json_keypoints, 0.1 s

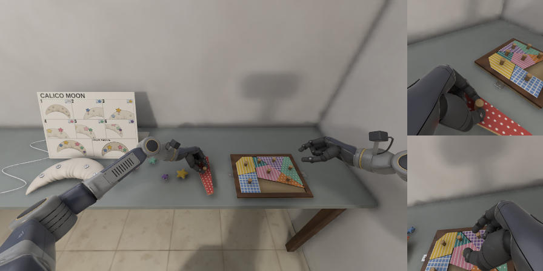R 506 -347 931, 17 76 -63, 98 -22 0, 16, tips 15 25 124, 15 69 125, 7 43 74, -10 41 66, -21 39 59. L 537 -2 810, -36 -60 -72, -86 51 0, 4, tips 15 -32 124, 16 -58 126, 6 -44 72, -10 -41 64, -21 -39 58. Base. Head 0 41. Camera 118 -1 1359, 75 0 -66, 0 -100 0
{"right": {"points": [485.0, -438.1, 1005.7, 487.9, -342.9, 930.5, 523.4, -350.9, 930.6], "thumb": [14.8, 24.8, 124.0], "index": [15.1, 69.1, 125.3], "middle": [6.7, 43.2, 74.4], "ring": [-9.6, 40.6, 65.9], "little": [-21.1, 39.0, 59.2]}, "left": {"points": [580.2, 69.6, 896.4, 527.1, 3.7, 810.5, 547.8, -8.5, 810.4], "thumb": [15.1, -32.0, 124.0], "index": [15.8, -58.1, 125.6], "middle": [6.5, -44.0, 72.0], "ring": [-9.5, -40.7, 64.2], "little": [-20.9, -39.2, 57.9]}, "base": [0.0, 0.0, 0.000], "head": [0.000, 0.721]}

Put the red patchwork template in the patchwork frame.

{"right": {"points": [484.9, -438.3, 1006.0, 487.9, -343.1, 930.8, 523.2, -350.9, 931.0], "thumb": [15.0, 25.1, 124.0], "index": [14.7, 68.3, 125.2], "middle": [6.6, 43.2, 74.1], "ring": [-9.7, 40.7, 65.5], "little": [-21.7, 39.0, 58.7]}, "left": {"points": [570.3, 53.7, 928.7, 523.7, -16.8, 842.8, 542.8, -26.1, 842.7], "thumb": [15.2, -33.9, 123.6], "index": [15.9, -56.4, 125.0], "middle": [6.5, -43.9, 71.8], "ring": [-9.6, -40.8, 64.0], "little": [-20.5, -39.1, 58.0]}, "base": [0.1, 0.0, 0.000], "head": [-0.002, 0.720]}
